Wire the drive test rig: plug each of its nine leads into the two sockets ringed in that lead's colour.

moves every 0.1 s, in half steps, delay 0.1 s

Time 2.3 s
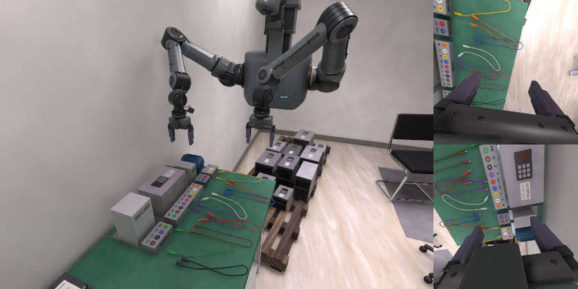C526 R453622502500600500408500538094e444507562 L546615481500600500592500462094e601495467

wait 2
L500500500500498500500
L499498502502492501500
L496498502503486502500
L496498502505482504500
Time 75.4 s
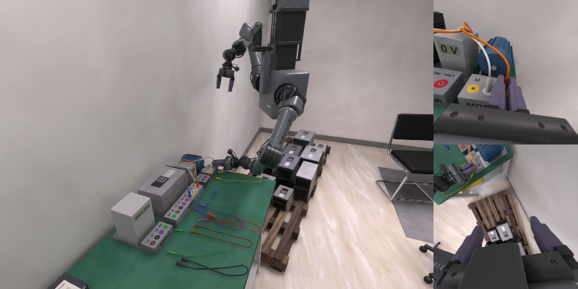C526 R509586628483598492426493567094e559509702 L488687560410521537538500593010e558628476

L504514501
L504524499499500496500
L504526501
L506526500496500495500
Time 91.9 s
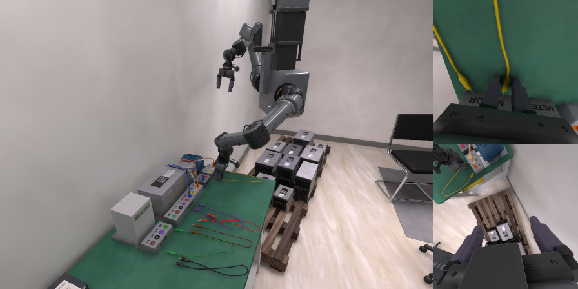C526 R509586628484598492426493567094e559509702 L498703539481598510456500410019e540601473

hold
hold
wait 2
L507476489
L515450477
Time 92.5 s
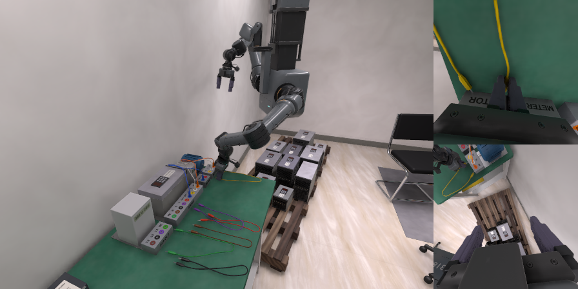C526 R509586628484598492426493567094e559509702 L498701539481598510456500410010e541600472

L522428462497502499500
L530414453497502497500
L538404446496504495500e546438458
L541402438494506494500e553436458
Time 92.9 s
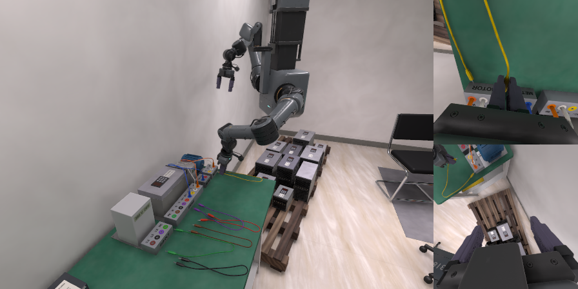C526 R509586628484598492426493567094e559509703 L505683529482598508455499411010e550589463

L540406428490514497500e567444457
L535414419488526502500e586456454
L524430406484546510500e603468456
L511446396481562518500e624482461
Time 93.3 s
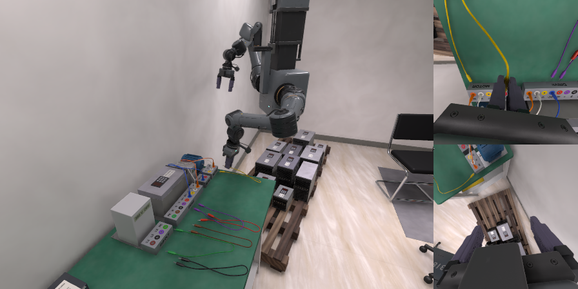C526 R509586628484598492426493567094e559509703 L512664511481598503437490423010e569579453

L501464396478568523500e630496472
L494478402475570526500
L488486409471570525500
L486490414467570527500
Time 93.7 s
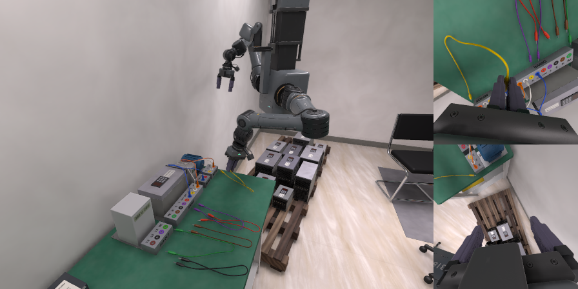C526 R509586628484598492426493567094e560509703 L511659490464593500412466467010e596580449

L481494418465568527500
L480496422463568526500
L477498432459566528500
L473500442459564528500
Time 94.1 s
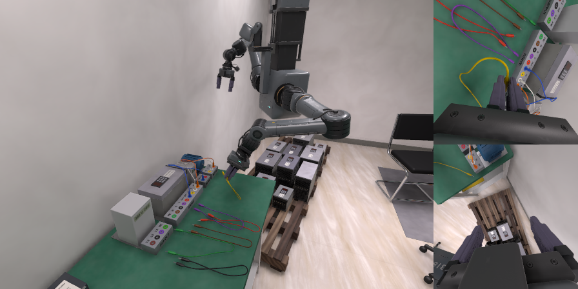C526 R509586628484598492426493567094e560509703 L507658473446584498418448525010e613581451

L468502452459564528500
L461504463458564530500
L454508478457560533500
L446514498457558533500
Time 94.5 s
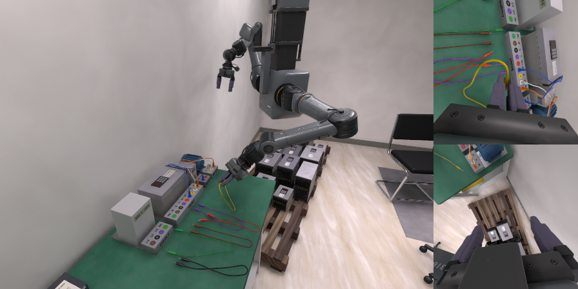C526 R509586628484598492426493567094e560509702 L500658464431572502448448568010e618580452

L433520522458558536500
L423524545459558540500
L416528569464552543500
L414534584473546542500e381534494
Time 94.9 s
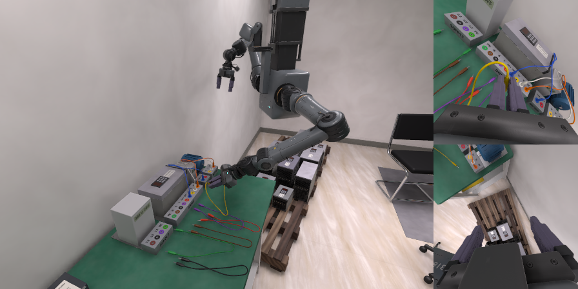C526 R509586628484598492426493567094e560509702 L485663470417553515496467594010e608582450

L416542590474540541500e366544506
L419546589474536541500e369560520
L434556575479528535500e390576531
L450562561485520529500
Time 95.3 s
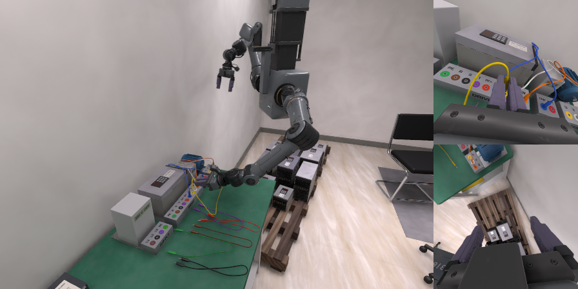C526 R509586628483598492426493567094e560509702 L466674489410529534533492594010e576596453

L471554538490510519500
L486544520495504508500
L496526506499502503500
L499508503
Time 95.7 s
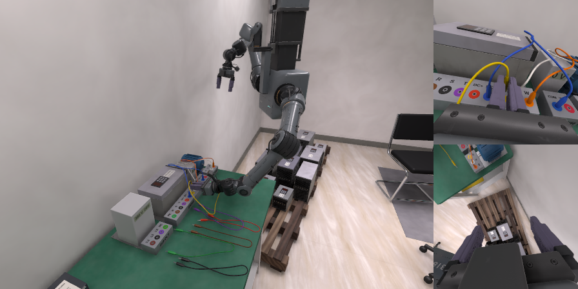C526 R509586628484598492426493567094e560509702 L461683494410523537538500592010e568605458

hold
hold
L500506500
L500512500
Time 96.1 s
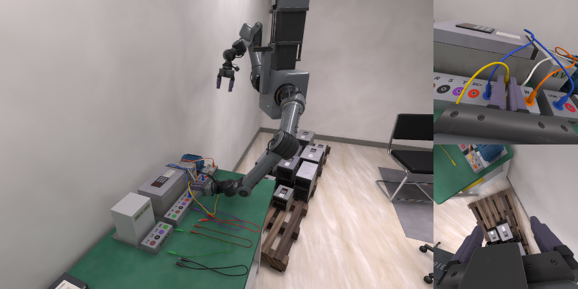C526 R509586628484598492426493567094e560509702 L461683494410523537538500592010e567606459

L500514500
L500516500
L504516501
L507514502
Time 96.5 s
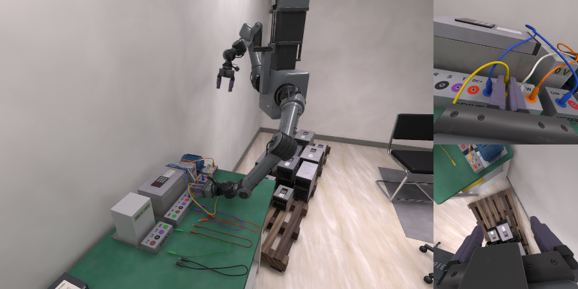C526 R509586628484598492426493567094e560509702 L461686494410522537538500592010e566608460

hold
L508508504
hold
hold
L505516502
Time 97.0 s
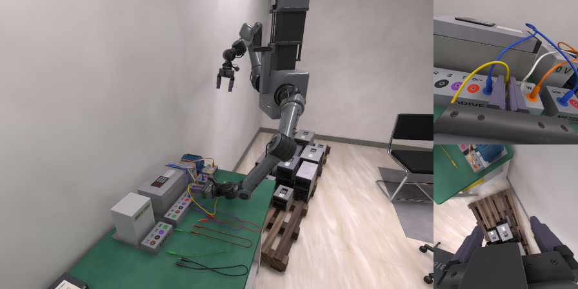C526 R509586628483598492426493567094e560509702 L461687494410522537538501593010e566610460

L503524503501500496500
L503526503
L506528504498500494500
hold
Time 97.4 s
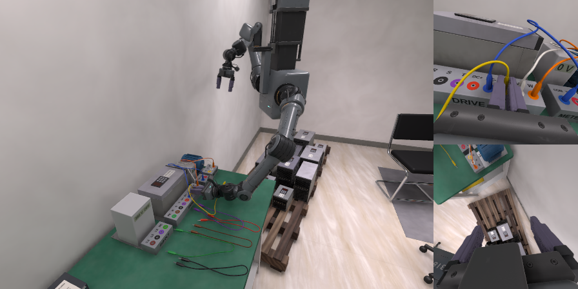C526 R509586628483598492426493567094e560509702 L461689494410521537538500593010e565612462

L508524504498500494500
L505516502499500496500
L503510501499500496500
L503508501
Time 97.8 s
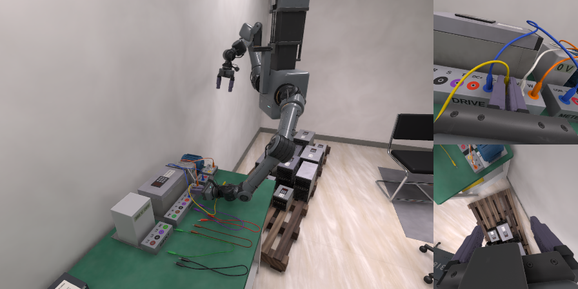C526 R509587628483598492426493567094e560509702 L461689494409521537538500593010e565612462

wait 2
L501504502499500498500
L500500500500500500510
L500500500500500500509
hold
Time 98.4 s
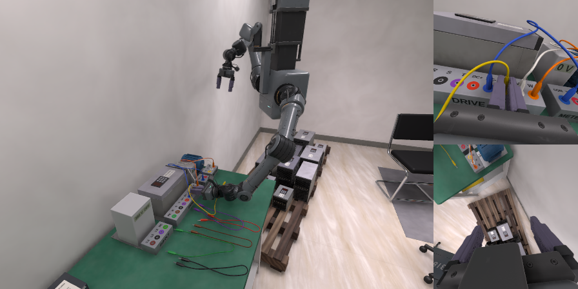C526 R509586628484598492426493567094e560510702 L461689494409521537538500593010e565612461

L500500500500500500500
L502496499
L513478495
L526456489503500497500
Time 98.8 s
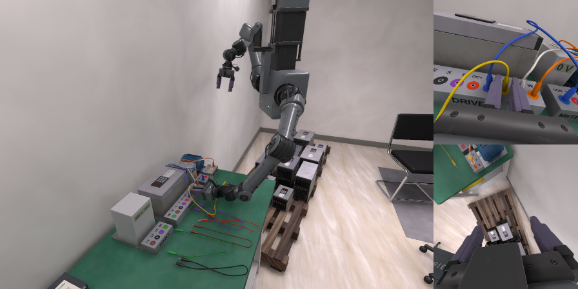C526 R509586628484598492426493567094e560509702 L462688494409521537538500593019e567610460

L539434479510498488500e551434460
L546420479518494481506e567414457
L548422491529490464500e586418462
L550436509541486449500e596428472
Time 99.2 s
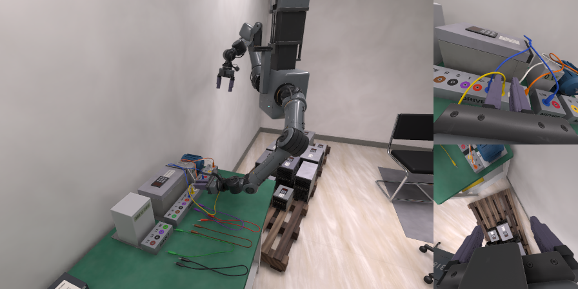C526 R509586628484598492426493567094e559509703 L471673491411527536533486593019e582594451

L551456528543482442500e575442484
L550478544539478437500e549462493
L548492555534474436500
L548498557532470435500
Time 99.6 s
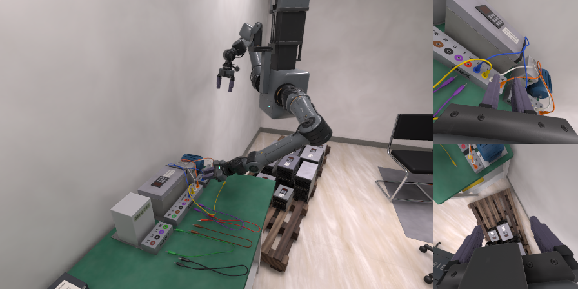C526 R509587628484598492426493567094e559509703 L482665498423553535504449586025e594585449

L549502559527466435500
L550506561523464434500
L550512561519460436500
L549516559515458435500
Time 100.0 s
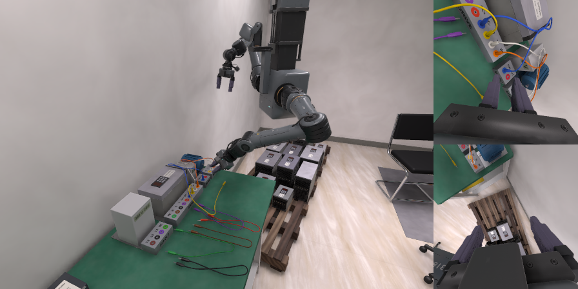C526 R509586628484598492426493567094e560509702 L491665509443576532462441572025e590583449

L546524558508460433500e386486520
L543532555501462434500e370486534
L535542545497466437500e373492544
L527546535493476445500
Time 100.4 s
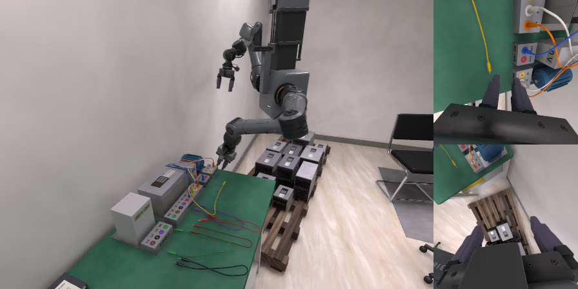C526 R509586628483598492426493567094e560509702 L503671522481595524417471547025e561580456

L516544522491486458500
L509538512493494469500
L503524503
hold
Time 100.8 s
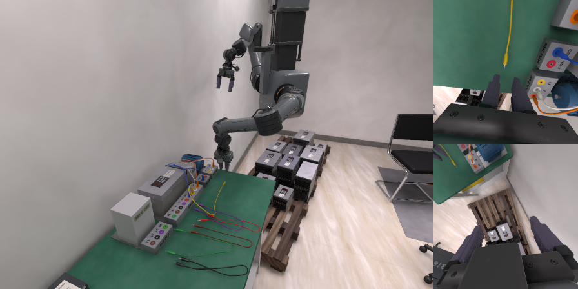C526 R509586628483598492426493567094e560510702 L506680526507598518408499539025e547582464

hold
L501500502500500500500
hold
L500502500
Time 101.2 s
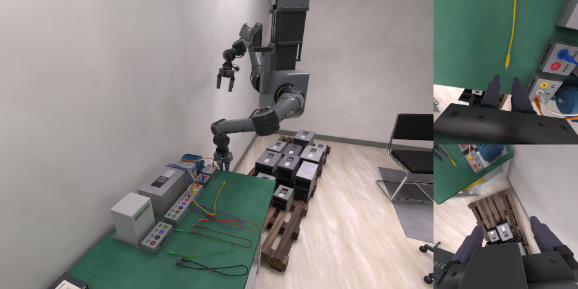C526 R509586628484598492426493567094e560510702 L506680526507598518408499539025e547582464

L497512497500498500500
L496526495502496499500
L496542495501496497500
L495552493499496498500
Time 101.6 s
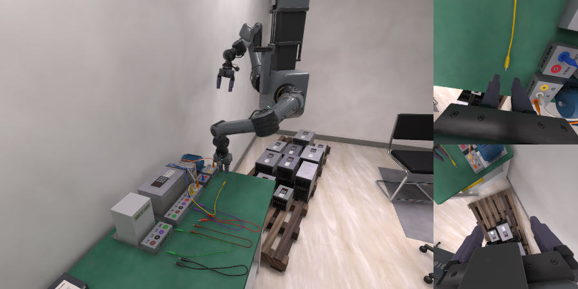C526 R509586628484598492426493567094e560510702 L506683526507598519408499538025e547584464

L494558496
L499560496500498500500
L502554499
L500544500
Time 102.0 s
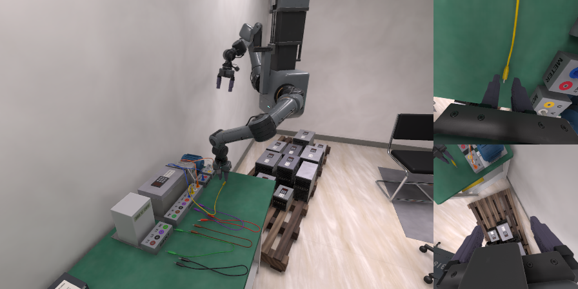C526 R509586628484598492426493567094e560510702 L505697525508598519407501536025e544592467

L498532501
L500522500e496506506
Le499502503
L500504500
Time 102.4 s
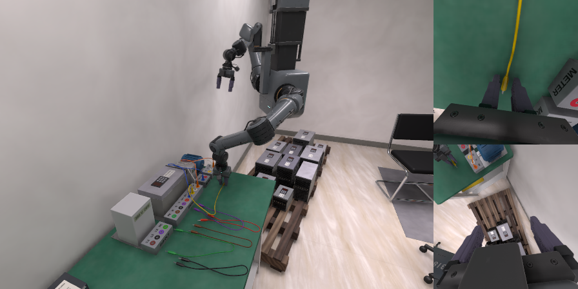C526 R509586628483598492426493567094e559509702 L505703525508598519407501536025e543594468

hold
L500500500500500500475
hold
hold
hold
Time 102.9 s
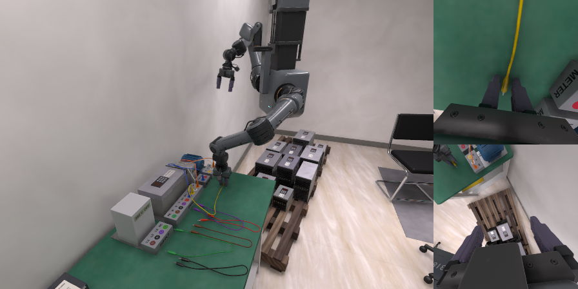C526 R509587628484598492426493567094e559509702 L505703525508598519407501536021e543594468

hold
hold
hold
hold
L495474491501502502500
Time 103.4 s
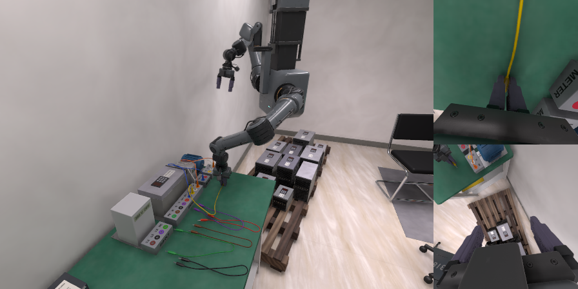C526 R509586628484598492426493567094e559509702 L505704525508598519407501536010e543594468

L487444481500506506500
L479418471499516515500e530446470
L471400468499528526500
L464388466497542537500
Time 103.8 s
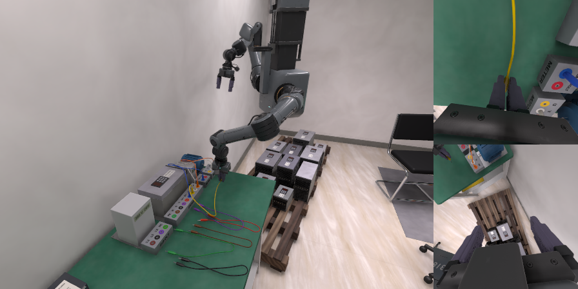C526 R509586628484598492426493567094e559509703 L501687519498598518412490547010e550584462

L458382466493552545500
L448382474488558549500
L441386483480562545500
L430392500474564535500e497454503
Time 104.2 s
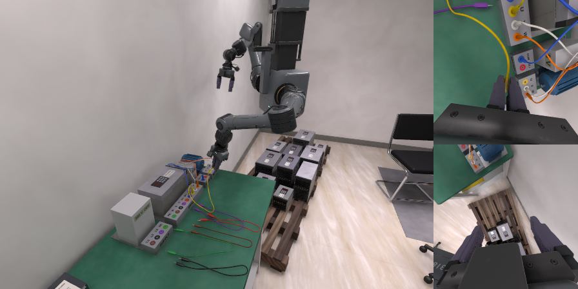C526 R509587628484598492426493567094e559509703 L490661514472595516448471580010e563575456

L419402517469566526500e458446524
L412422538468566518500
L419450557470564517500
L449496572479556535500
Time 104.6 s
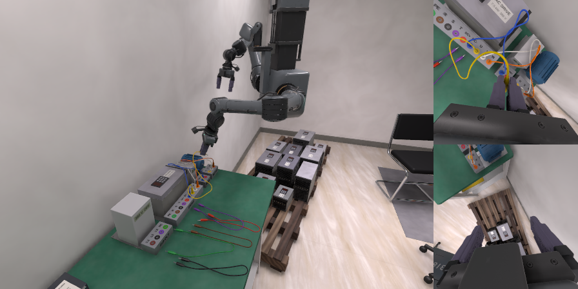C526 R509586628483598492426493567094e560509702 L472644521463592511498487599010e550565463

L485536576494546555500
L515554560506530557500
L526552542512518551500
L527550535514512544500
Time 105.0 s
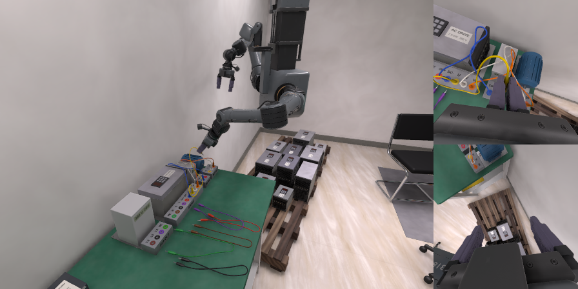C526 R509586628484598492426493567094e560509702 L472653535435572523527493596010e557578458

L528550530513508542500e563594479
L527552528511506541500e552602492
L528556524511506541500e540602505
L526558520510504539500e524600519
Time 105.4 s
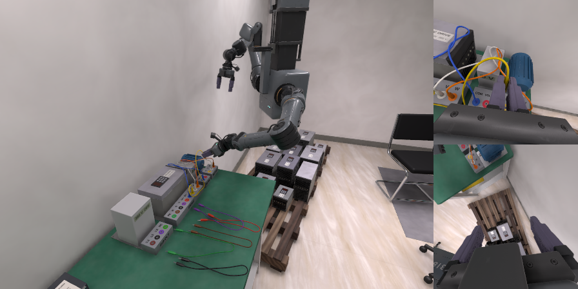C526 R509586628484598492426493567094e559509702 L477664542419548533535495593010e567598456

L526568518510502539500
L526578520507502538500
L521572516505502526500
L512554509503500514500
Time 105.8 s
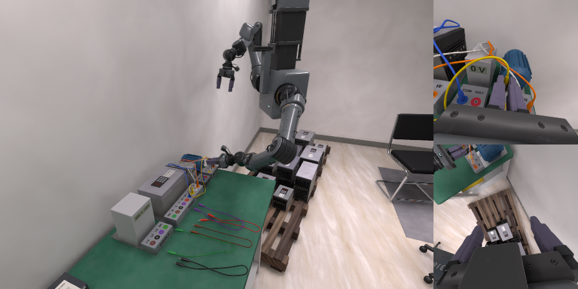C526 R509587628484598492426493567094e559509702 L482679546410524537538499592010e567618464

L504530501
hold
hold
hold
hold
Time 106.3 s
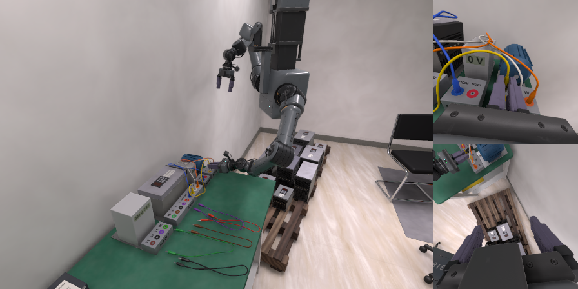C526 R509586628484598492426493567094e559509702 L483683546410522537538500592010e567621466

L499506498
L499512498
L500514500
L502516499
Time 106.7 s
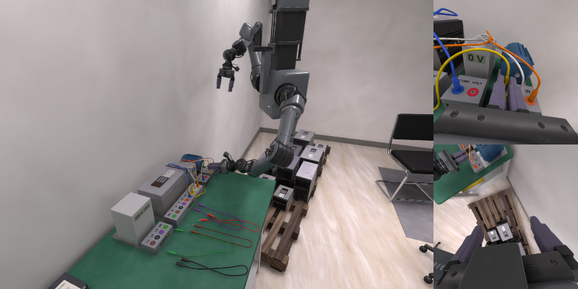C526 R509586628484598492426493567094e559509702 L482685546410522537538500592010e567622467

L504516499
L508516499
hold
hold
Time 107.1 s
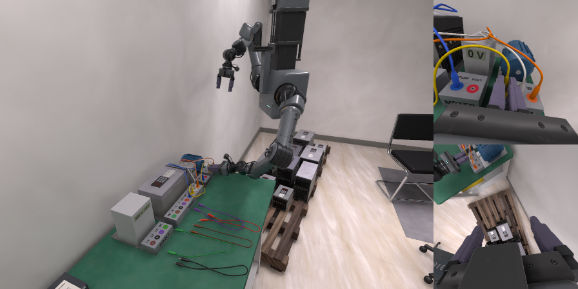C526 R509586628483598492426493567094e559509702 L482687546410521537538500593010e567624468

hold
L504514501
L503524501499500496500
L504526501498500494500
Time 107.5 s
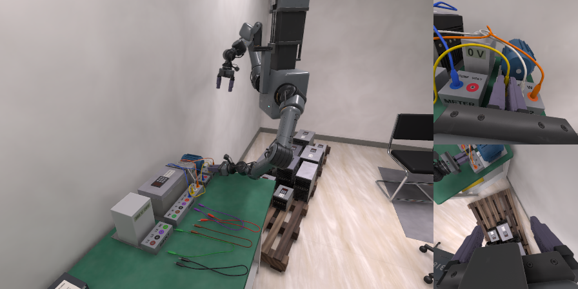C526 R509586628484598492426493567094e559509702 L482688546410521537538500593010e566624468

L507526502
hold
hold
L504518501496500495500
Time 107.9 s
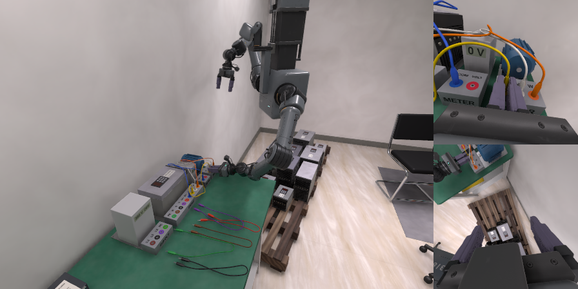C526 R509587628483598492426493567094e559509702 L483689546409520537538500593010e567626469

L503510501
L503510501498500494500e491494499
hold
hold
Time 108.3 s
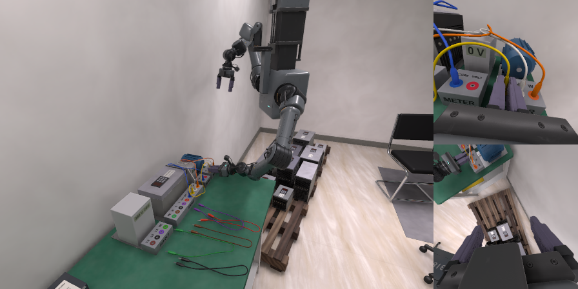C526 R509587628484598492426493567094e559509702 L482689546409520537538500593010e566625469

L503508501
hold
L501504502499500498500
L501502502500500500510
L500500500500500500509
hold
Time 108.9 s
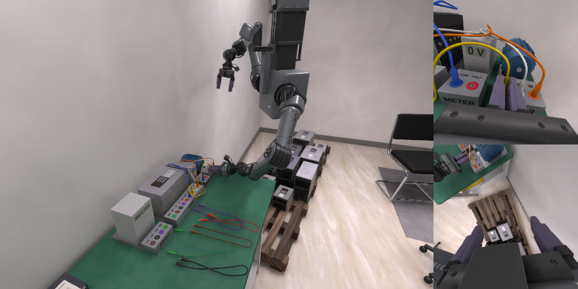C526 R509586628484598492426493567094e559509702 L483689546409520537538500593010e566625469

hold
hold
hold
L502496499
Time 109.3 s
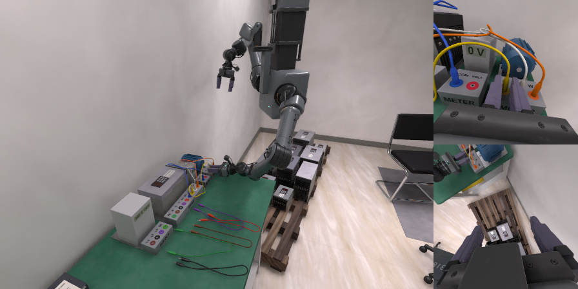C526 R509586628484598492426493567094e559509702 L483689546409520537538500593019e566625469

L513478495504500499500
L528456488509498495500
L539432479522494484500
L544418475539488473511
